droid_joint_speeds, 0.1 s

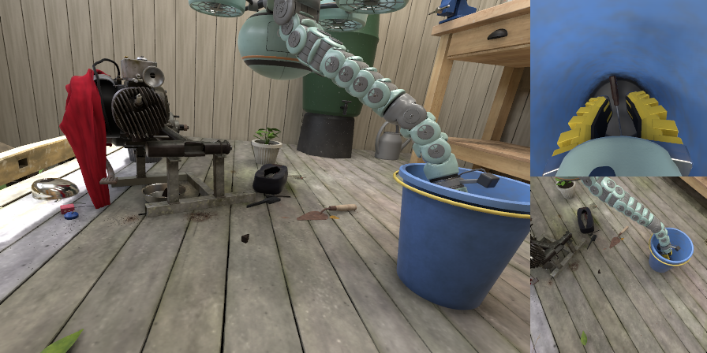R joints -36 21 -4 -1 161 10 28, 657 344 151, 44 26 -86, 48 -88 -1, 22. Torso joints 15. Camera 1155 -158 403, -95 12 -29, 9 99 9

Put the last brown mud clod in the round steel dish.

[1.00, -0.06, -0.65, 0.16, -0.87, 0.17, 0.24, 0.52, 0.000]
